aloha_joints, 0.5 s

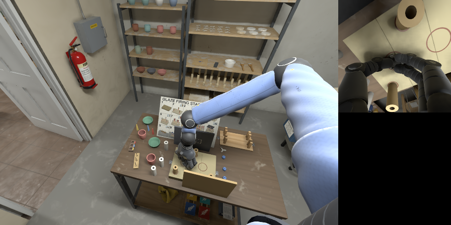R joints 85 42 -125 115 -56 -18 -51, 569 -238 35, -1 0 -100, -87 -49 1, 1, tips 0 -14 159, 15 9 160, -15 9 160. Torso joints 905. Base. Camera 137 -28 906, 71 -18 -68, -25 -97 0
[1.482, 0.731, -2.182, 2.005, -0.977, -0.321, -0.893, 0.01, 0.000, -0.014, 0.159, 0.015, 0.009, 0.160, -0.015, 0.009, 0.160, 0.905, 0.000, 0.000, 0.000]

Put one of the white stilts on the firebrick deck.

[1.481, 0.731, -2.182, 2.004, -0.976, -0.321, -0.893, 0.08, 0.000, -0.020, 0.159, 0.015, 0.016, 0.160, -0.015, 0.016, 0.160, 0.905, 0.000, 0.000, 0.000]
